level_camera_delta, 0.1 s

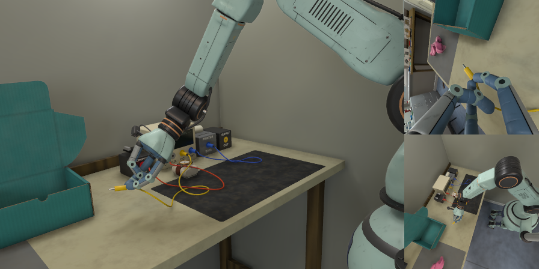R -190 295 733, -62 68 -39, 63 73 26, 15, tips 0 28 101, 11 5 145, -6 3 144. Base. Camera 391, -1 24 97, 100 5 0

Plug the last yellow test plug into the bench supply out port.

R546484522498512495486i490498496m509499495 B500500500
